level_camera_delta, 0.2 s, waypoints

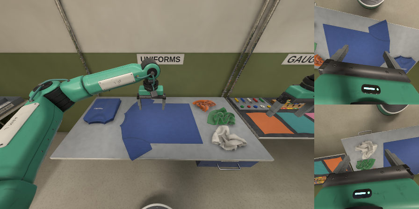R 528 309 308, 0 100 0, -100 0 0, 110. L -29 372 419, 0 100 0, -100 0 0, 110. Base. Head 0 40. Camera 1565, 0 64 77, 100 0 0

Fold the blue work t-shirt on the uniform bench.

R499499501 L499500501 B549530501
